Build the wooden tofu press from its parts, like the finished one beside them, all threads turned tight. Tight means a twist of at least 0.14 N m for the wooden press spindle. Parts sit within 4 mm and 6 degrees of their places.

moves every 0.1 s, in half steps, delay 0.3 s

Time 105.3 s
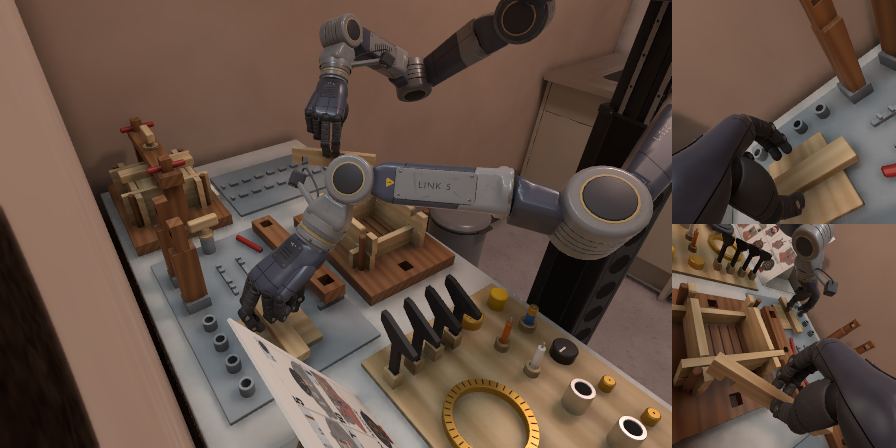C537 R499599444497600492483492402007t514536624i523558625m506558625r490542556l478542551e548586523 L475623359493600496582508557046t515484624i524422625m506422625r490460566l478461560e577573352

R553492418500462500500e461478444
R553496416500462500500e463476441
R551504418500462500500
R549512426500462500500
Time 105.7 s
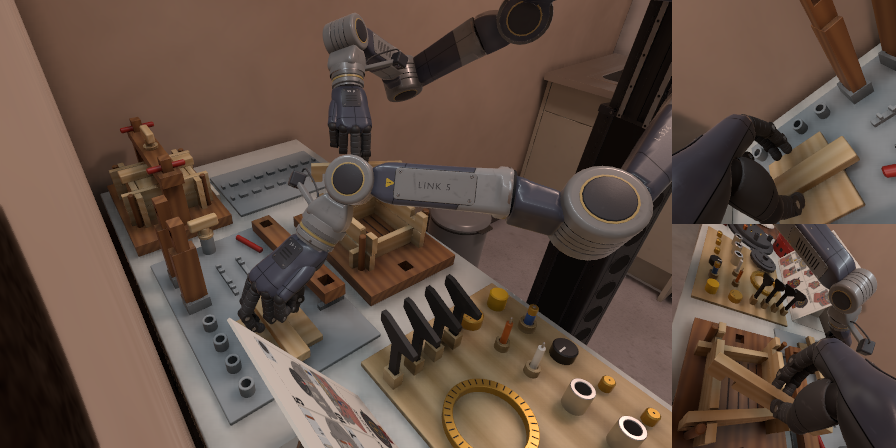C537 R512596424500600493515493401007t514536624i523558625m506558625r490542556l478542551e538581510 L475623359493600496582508557046t515484624i524422625m506422625r490460566l478461560e577573352

R537518447500462500500
R523522468500466500500
R511516487500478500500
hold
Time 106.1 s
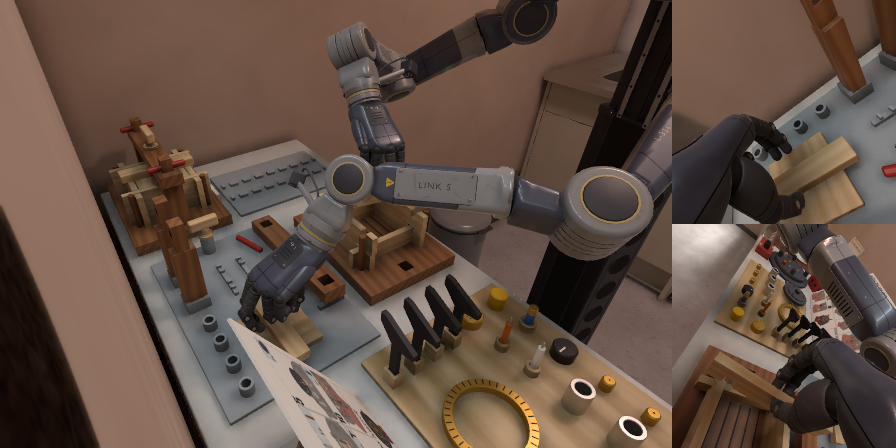C537 R521597408502600494540494408007t514536624i523558625m506558625r490542556l478542551e533579499 L475623358493600496582508557046t515484624i524422625m506422625r490460566l478461560e577573352

hold
hold
R502498500
hold
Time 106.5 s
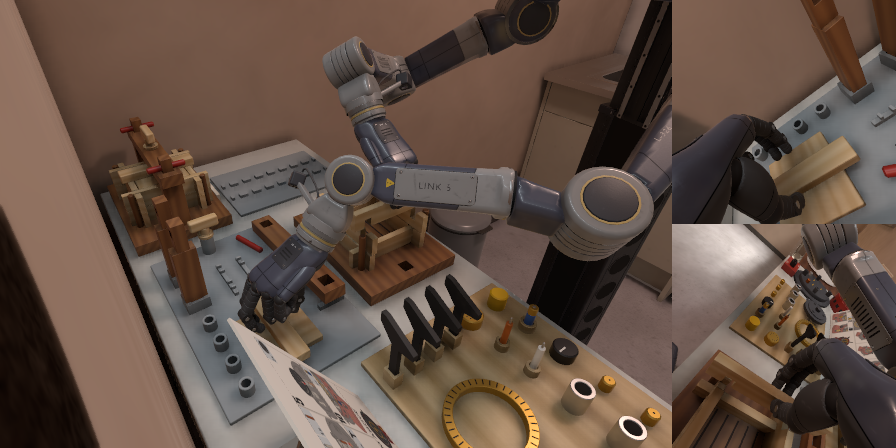C537 R524601404502600495555494417007t514536624i523558625m506558625r490542556l478542551e532578493 L475623358493600496582508557046t515484624i524422625m506422625r490460566l478461560e577573352

R502502500498502498500
R502510504496502496500
R500516504498502496500
R500520502
R502524500
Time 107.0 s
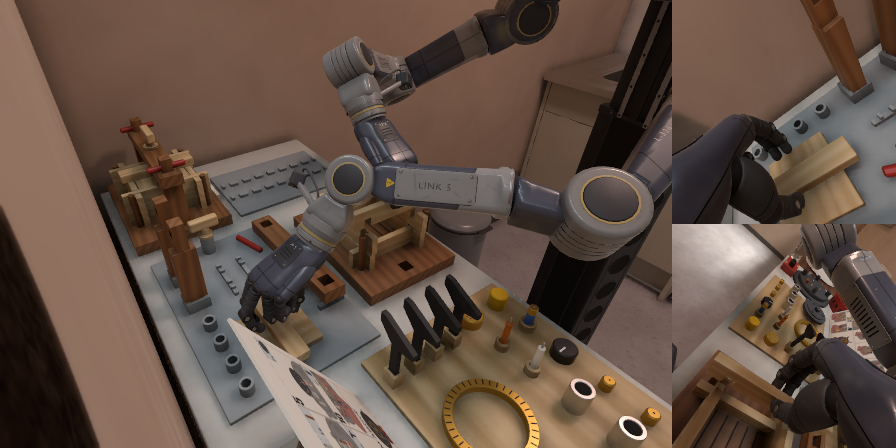C537 R524601404503600494554493416007t514536624i523558625m506558625r490542556l478542551e532579493 L475623358493600496582508557046t515484624i524422625m506422625r490460566l478461560e577573352

R504528500
R502528500e506508505
R502530500e506508505
R500526500
